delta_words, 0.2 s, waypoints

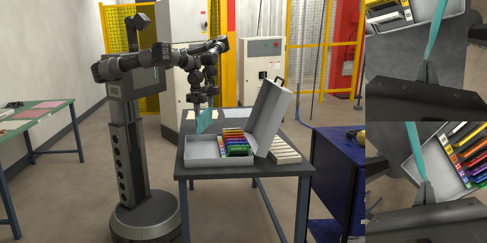R 56 456 1521, 0 100 0, 89 0 -46, 2. L 149 456 1704, 0 100 0, -89 0 46, 3. Base. Camera 662, -2 31 95, 100 6 0

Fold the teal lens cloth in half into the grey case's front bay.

R right 11 near 31 ccw 4 close 2 L left 4 up 1 near 27 ccw 4 open 3 B500500500
